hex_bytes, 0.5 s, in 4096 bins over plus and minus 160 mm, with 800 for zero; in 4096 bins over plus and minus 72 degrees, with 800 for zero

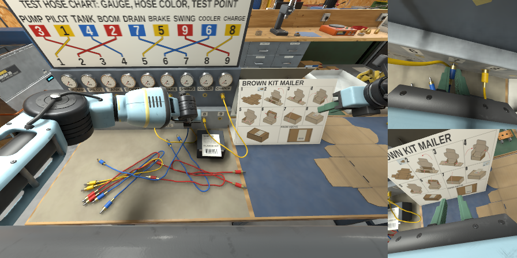R 439 287 358, 0 82 57, 100 0 0, 26. L -28 465 486, -1 83 56, 100 1 1, 14. Base. Head 0 47. Camera 549, 0 73 68, 100 0 0

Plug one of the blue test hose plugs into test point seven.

800800800800800800C268967F985B8057FF801FFF7FB801800800800
